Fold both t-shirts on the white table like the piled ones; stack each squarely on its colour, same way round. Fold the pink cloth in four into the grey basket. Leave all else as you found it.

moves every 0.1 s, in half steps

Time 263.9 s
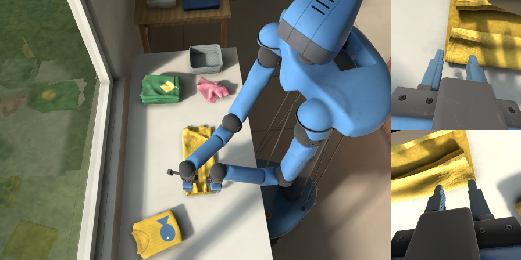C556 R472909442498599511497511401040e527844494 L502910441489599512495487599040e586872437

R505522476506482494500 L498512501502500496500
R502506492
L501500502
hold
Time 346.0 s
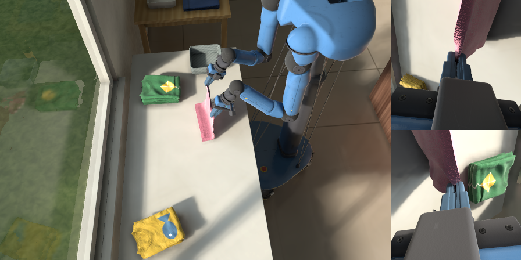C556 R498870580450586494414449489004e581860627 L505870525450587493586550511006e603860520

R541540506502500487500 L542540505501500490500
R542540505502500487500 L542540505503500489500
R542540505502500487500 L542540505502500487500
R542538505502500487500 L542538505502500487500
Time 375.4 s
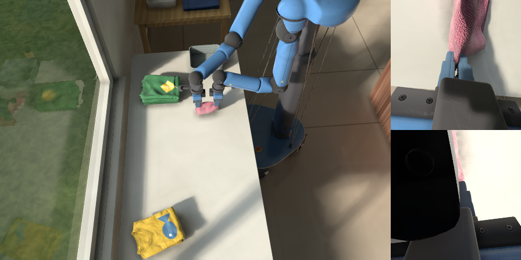C556 R484894564501600501503501400011e536829622 L510895565494600501498498600009e593853561

R492476518480518498500 L494476501479514501500
R493476520478518499500 L492474502479516501500
R493476523478520499500 L493474504479518501500
R492474526479522501500 L491474505479520501500
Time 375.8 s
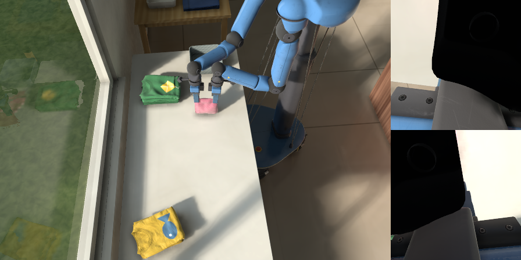C556 R482889568501599486489486402011e539836631 L509889566492599487510514599009e590853561

R493474527480524502500 L490474506480522502500
R494474529480526502500 L490472506482522501500
R492474533482528501500 L488472507483524503500
R492474537483528503500 L486472511483528503500
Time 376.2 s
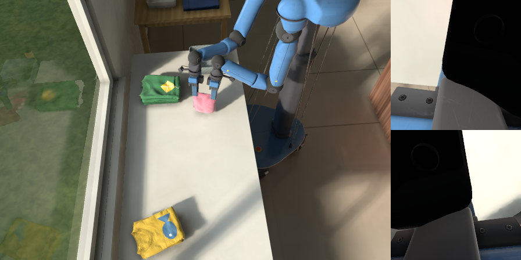C556 R481883575495596472471472409011e543842640 L506883568487596476526527593009e587853562

R491474545484530505500 L484472516483530503500
R492474549486532504500 L483472522484530505500
R493474551486534504500 L480472526486530508500
R494476552488534507500 L479474527488532507500
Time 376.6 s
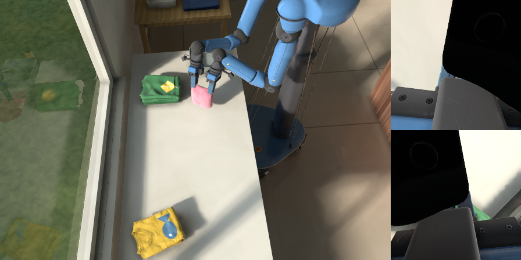C556 R479878585486593465453462420011e550847649 L502878572478593470543537583009e585853563

R495478554492532507500 L480476528490532506500
R497480553493532504500 L482480532491530505500
R498484552493530504500 L484482535493528504500
R499486554496528505500 L484484535496526505500
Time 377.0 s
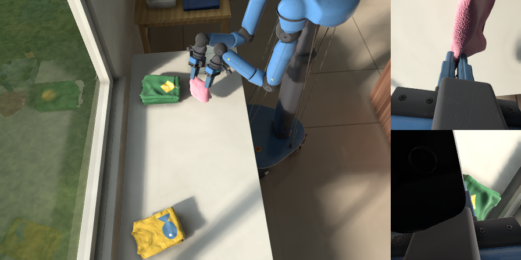C556 R478873598473589464437455437011e557850656 L498873580467589470560545567009e583852565

R499486557496526505500 L485486537496524505500
R499486554496524505500 L484486540498524504500
R499488554498524504500 L485488541498522504500
R501490553499522503500 L487490540497522502500
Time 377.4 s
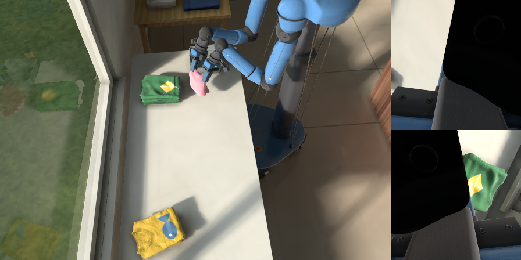C556 R478870610464587468428452450010e564852661 L494870589459588475569548555009e581852567

R500492551498520501500 L487492540497520502500
R499492549498520501500 L487492540499518503500
R501494548499518503500 L487492538499518503500
R500494544499516503500 L488494535498516501500
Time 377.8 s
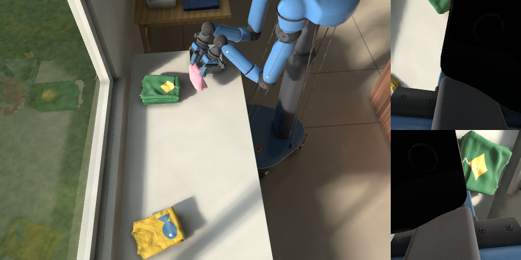C556 R478869621459587472423450460010e568852665 L491869597454587480575550544009e579852569

R500496539500516500500 L492496533500514500500
R500496535500514500500 L493498527500512500500
R501498521 L496498516
hold
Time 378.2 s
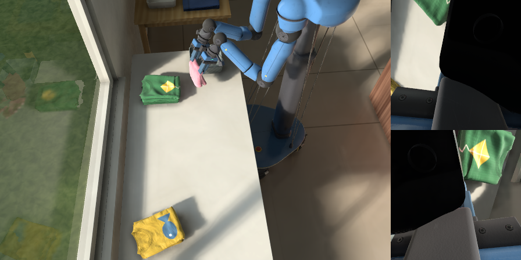C556 R478868627457587475420450466010e571853666 L489868602453586483577550539009e577851571

hold
hold
hold
hold
